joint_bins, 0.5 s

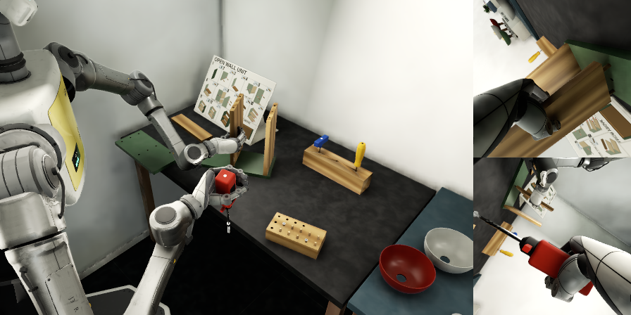R joints 8 41 -50 126 -59 -30 7, 528 -101 1077, 100 -9 -4, 9 98 18, 0, tips 17 39 129, 24 56 131, 6 49 130, -11 56 129. L joints 35 50 -85 90 -44 -85 36, 634 373 914, 51 86 3, -86 51 5, 10, tips 16 -37 134, 25 -63 135, 7 -62 135, -12 -62 131. Torso joints 823. Base. Camera 313 -802 1736, 21 76 -61, 96 -26 0

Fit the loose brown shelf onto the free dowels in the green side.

128 128 128 128 128 128 128 0 128 128 128 128 128 128 128 128 128 128 128 128 127 126 128 124 127 129 130 0 128 128 128 128 127 128 128 128 128 128 128 128 128 128 128 128
